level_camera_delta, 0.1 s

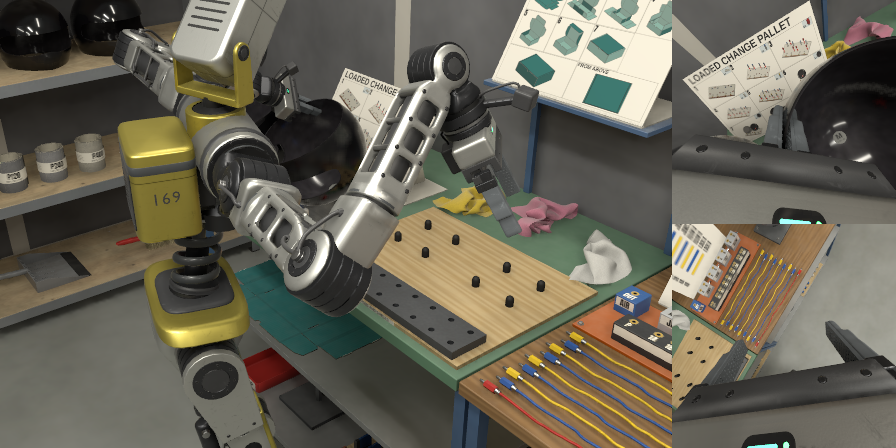R 225 467 932, 49 87 -9, -19 0 -98, 110. L -64 687 1942, 76 48 43, 15 52 -84, 7. Base. Camera 954, -1 47 88, 100 2 0

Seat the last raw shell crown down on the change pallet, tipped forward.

R500500499 L500506499498500499493 B500500500
